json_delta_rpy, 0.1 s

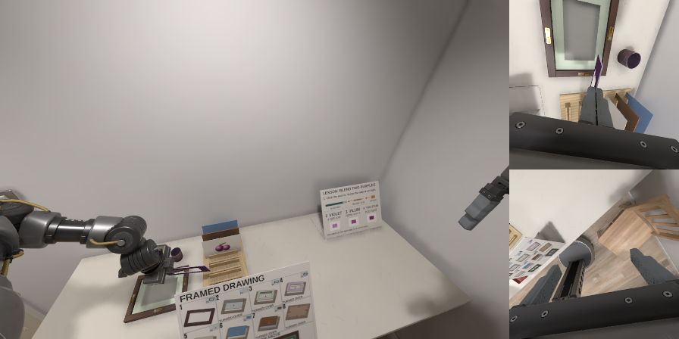R 453 -380 563, 0 0 -100, 0 -100 0, 110. L 390 418 162, 31 9 -95, 89 32 32, 0. Base. Head 14 32. Camera 138 22 822, 82 21 -53, 25 -97 0

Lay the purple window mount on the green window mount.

{"left": {"position": {"x": -12.9, "y": 18.2, "z": -2.7}, "rotation": {"roll": 0.9, "pitch": -2.9, "yaw": -0.7}}}
